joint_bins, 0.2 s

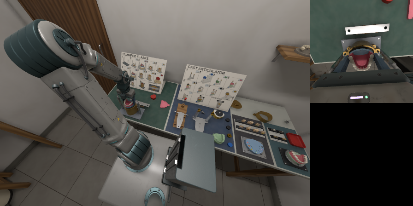R joints 14 25 -50 131 32 37 5, 257 -309 133, 0 0 -100, -100 5 0, 75. Torso joints 581. Base. Head -74 54. Camera -56 79 733, 17 -57 -80, -96 -28 0

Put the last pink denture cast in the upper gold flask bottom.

131 129 130 127 129 128 124 151 128 128 128 128 128 128
